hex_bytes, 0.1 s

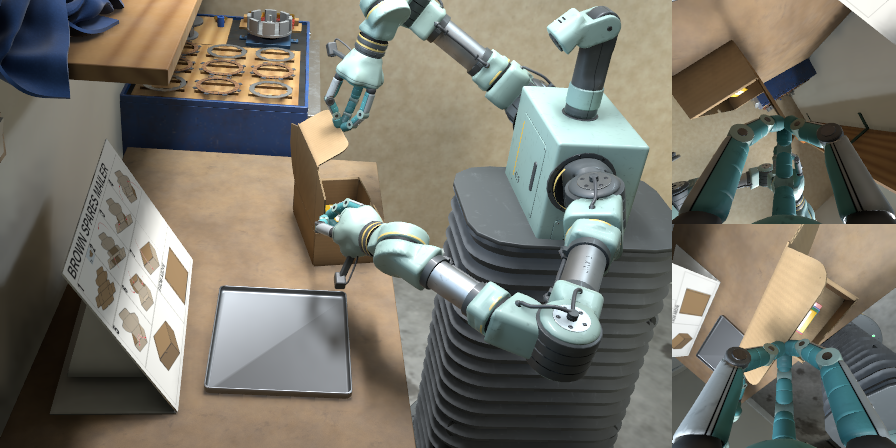R 66 672 1491, -26 96 -6, 94 26 22, 0, tips 0 -6 145, 6 5 146, -7 4 146. L 51 769 1281, -46 30 84, -89 -6 -46, 0, tips 0 8 147, 6 -3 147, -6 -3 147. Base. Camera 1787, 4 52 85, 100 -8 0

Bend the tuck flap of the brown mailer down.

80182986B800800800FF78008008008008008008008008007FE7FB7FE800800800FFF800800800800800800800800800800800800
